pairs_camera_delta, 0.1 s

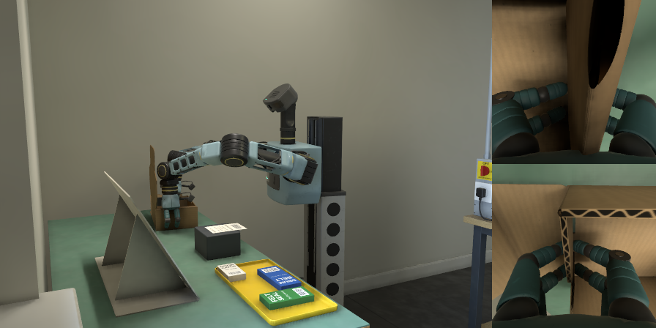R -323 196 1869, -17 98 8, 29 12 -95, 0, tips 17 -10 128, 19 5 125, -19 5 124, -19 -9 125. L -278 244 1651, 3 100 5, 28 4 -96, 13, tips 19 15 109, 19 -15 107, -19 -18 108, -19 15 109. Base. Camera 456, -1 -99 -13

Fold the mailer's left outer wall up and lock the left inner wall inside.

R: position x=-2 y=+5 z=+1 rotation rx=+0.1 ry=+0.0 rz=-0.3 thumb thumb_x=+0 thumb_y=+3 thumb_z=-1 index index_x=+0 index_y=-4 index_z=-1 middle middle_x=+0 middle_y=-6 middle_z=-3 ring ring_x=+0 ring_y=+7 ring_z=-3 | L: position x=+0 y=+19 z=+2 rotation rx=+0.0 ry=+0.1 rz=-0.6 thumb thumb_x=+0 thumb_y=+1 thumb_z=+0 index index_x=+0 index_y=+1 index_z=+0 middle middle_x=+0 middle_y=+2 middle_z=+0 ring ring_x=+0 ring_y=+1 ring_z=+0 | base forward=+0 left=+0 turn_left=+0.0
